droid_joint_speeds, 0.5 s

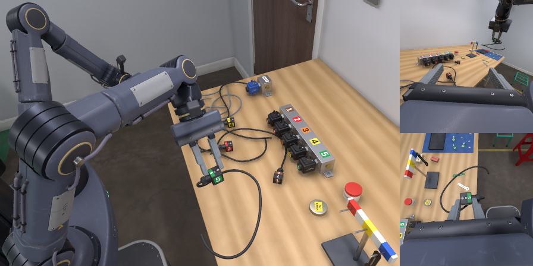R joints -19 32 10 85 127 -98 128, 471 -198 290, 0 -60 -80, -100 0 0, 27. L joints 40 23 0 117 72 77 36, 435 235 232, 52 -85 -9, -84 -53 11, 110. Torso joints 506. Camera 351 -639 835, 17 70 -69, 92 -37 -15

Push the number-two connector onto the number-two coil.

[0.04, -0.41, 0.00, 0.56, 0.08, 0.10, 0.13, 1.00, 0.00, 0.00, 0.00, 0.00, 0.00, 0.00, 0.00, 0.00, 0.000]
